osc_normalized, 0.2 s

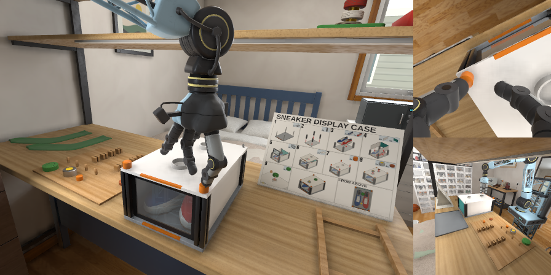R 558 -202 202, 1 0 -100, 25 97 1, 34, tips 0 -30 175, 30 123 159, 0 27 178, -30 122 159. Base. Camera 240 -482 421, 73 61 -31, 65 -76 6

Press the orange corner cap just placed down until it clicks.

[-0.002, -0.023, 0.100, 0.000, 0.000, 0.000, 0.61, 0.000, 0.005, 0.007, 0.000, 0.000, 0.000, 0.000, 0.000, 0.000, 0.000, 0.000, 0.000, 0.000, 0.000, 0.001]
